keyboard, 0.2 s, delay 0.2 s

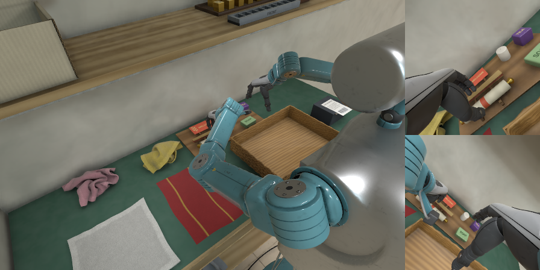R 195 583 846, 0 100 0, -56 0 83, 96, tips 15 -12 123, 21 106 124, 4 106 125. L 21 713 831, -4 100 6, 55 7 -83, 43, tips 15 -18 124, 21 -76 125, 4 -76 125. Base. Camera 794, -4 66 75, 100 6 0

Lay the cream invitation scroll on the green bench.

L> a1 f13 w1 x1
